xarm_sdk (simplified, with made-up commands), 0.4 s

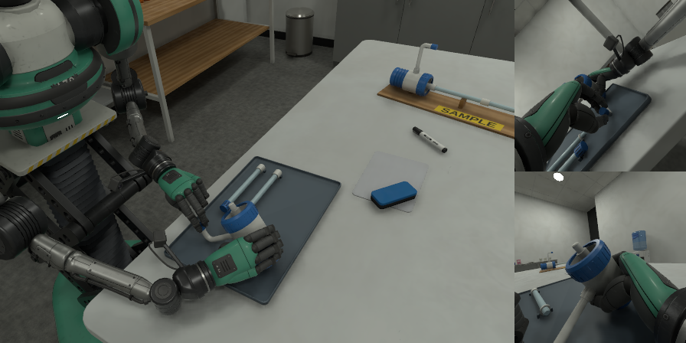R 563 33 56, 5 92 -39, 74 23 63, 41, tips 17 19 122, 19 78 123, 5 73 125, -12 79 122, -28 83 109. L 417 10 42, 60 -6 -80, -74 32 -59, 8, tips 15 -34 124, 24 -58 126, 6 -56 125, -10 -41 57, -21 -41 51. Base. Camera 858 -426 667, -42 66 -63, 86 51 -4
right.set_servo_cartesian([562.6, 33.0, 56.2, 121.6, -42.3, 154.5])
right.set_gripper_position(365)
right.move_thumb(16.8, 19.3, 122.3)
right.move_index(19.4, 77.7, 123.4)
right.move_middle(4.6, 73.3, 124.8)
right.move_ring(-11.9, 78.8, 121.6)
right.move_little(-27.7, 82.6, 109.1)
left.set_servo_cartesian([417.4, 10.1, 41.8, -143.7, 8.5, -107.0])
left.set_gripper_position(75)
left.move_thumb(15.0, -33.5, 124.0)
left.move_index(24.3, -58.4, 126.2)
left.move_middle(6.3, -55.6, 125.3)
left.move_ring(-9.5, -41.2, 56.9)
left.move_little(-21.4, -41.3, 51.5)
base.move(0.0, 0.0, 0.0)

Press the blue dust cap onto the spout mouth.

right.set_servo_cartesian([563.4, 32.5, 56.3, 121.1, -41.4, 155.0])
right.set_gripper_position(232)
right.move_thumb(15.2, 64.3, 105.3)
right.move_index(20.0, 50.3, 118.2)
right.move_middle(4.0, 62.4, 121.0)
right.move_ring(-12.2, 72.3, 120.6)
right.move_little(-26.8, 80.2, 109.4)
left.set_servo_cartesian([413.8, 10.0, 46.2, -143.7, 8.4, -107.0])
left.set_gripper_position(128)
left.move_thumb(15.0, -31.1, 124.1)
left.move_index(23.4, -61.4, 126.3)
left.move_middle(6.3, -58.3, 125.4)
left.move_ring(-9.6, -40.8, 58.1)
left.move_little(-21.1, -40.9, 51.9)
base.move(0.0, -0.1, 0.0)
